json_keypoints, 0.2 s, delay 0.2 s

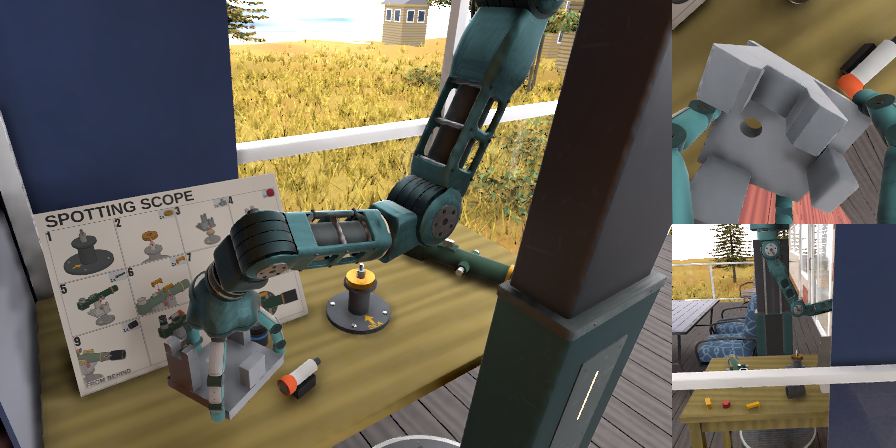R 122 434 103, 1 1 -100, -88 -47 -1, 129, tips 0 -67 155, 65 38 153, -66 38 153. Base. Camera -353 573 589, 74 -49 -46, -54 -84 4
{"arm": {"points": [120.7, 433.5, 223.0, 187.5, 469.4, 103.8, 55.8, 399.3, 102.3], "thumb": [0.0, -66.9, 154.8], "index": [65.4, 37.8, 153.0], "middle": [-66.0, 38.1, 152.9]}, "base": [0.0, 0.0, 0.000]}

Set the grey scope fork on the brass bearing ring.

{"arm": {"points": [148.3, 340.9, 258.7, 213.4, 364.0, 139.7, 87.1, 317.8, 137.7], "thumb": [0.0, -33.5, 153.0], "index": [10.4, 4.7, 145.0], "middle": [-10.0, 4.1, 144.9]}, "base": [-0.2, 0.0, 0.000]}
